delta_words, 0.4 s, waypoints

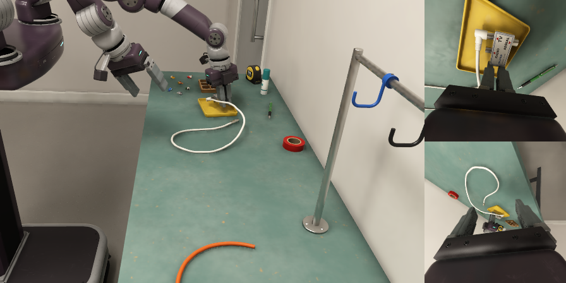R -145 392 974, 49 83 29, -85 37 37, 85. L 76 520 1206, 20 98 1, 88 -18 44, 11. Camera 557, 3 49 87, 100 -6 0

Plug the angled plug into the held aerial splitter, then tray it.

R right 0 L left 1 down 16 away 2 tipaway 0 close 11
